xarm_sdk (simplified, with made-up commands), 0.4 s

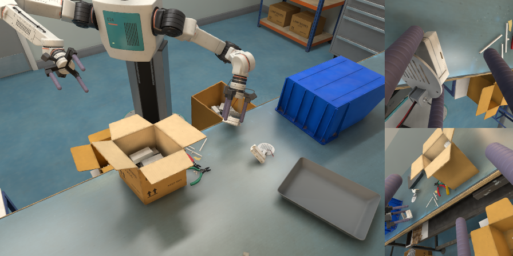R 574 -15 277, 63 74 -23, 77 -64 5, 116. L 409 588 68, 55 -10 -83, 77 -33 55, 87. Camera 1407 649 905, -72 -17 -67, -22 97 -1
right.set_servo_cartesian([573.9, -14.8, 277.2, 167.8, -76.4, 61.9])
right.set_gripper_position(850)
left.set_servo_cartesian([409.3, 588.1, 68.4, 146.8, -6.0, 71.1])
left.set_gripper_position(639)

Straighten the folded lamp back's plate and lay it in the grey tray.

right.set_servo_cartesian([573.8, -15.0, 277.0, 167.7, -76.5, 61.9])
left.set_servo_cartesian([409.4, 588.2, 81.6, 146.8, -5.9, 71.1])
left.set_gripper_position(347)
